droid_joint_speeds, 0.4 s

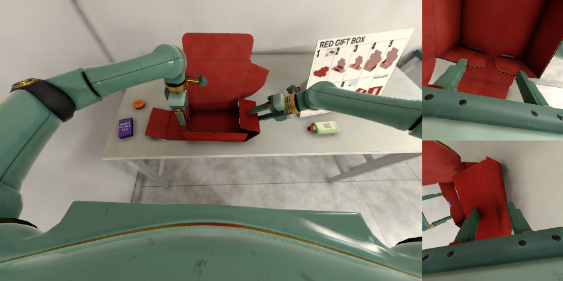R joints 81 54 -99 95 132 -40 28, 512 -167 80, 18 71 -68, 1 -69 -72, 50. L joints 79 29 -81 91 109 -109 7, 505 125 95, 0 -1 -100, -100 -1 0, 89. Torso joints 319. Base. Camera 137 1 537, 48 2 -88, 4 -100 0

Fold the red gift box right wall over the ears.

[0.57, -0.44, -0.59, 0.20, -0.98, 0.11, 1.29, 0.55, 0.00, 0.00, 0.00, 0.00, 0.00, 0.00, 0.00, 0.18, 0.000, 0.000, 0.000, 0.000]
